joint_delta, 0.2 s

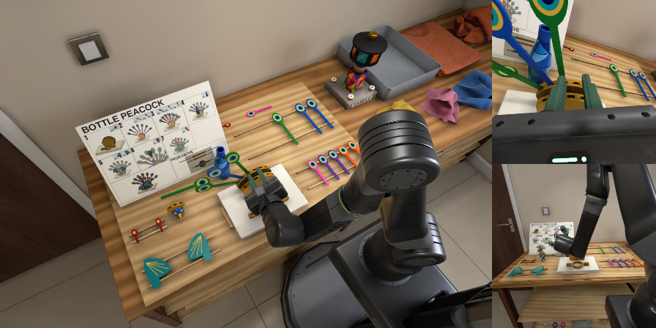R joints -58 36 124 -104 65 134, 439 263 164, 93 -18 -33, -2 -91 42, 23. Torso joints 377. Base. Camera 62 513 944, 46 -27 -85, -48 -88 2

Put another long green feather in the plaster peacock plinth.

R483453470674527303500 B500500500
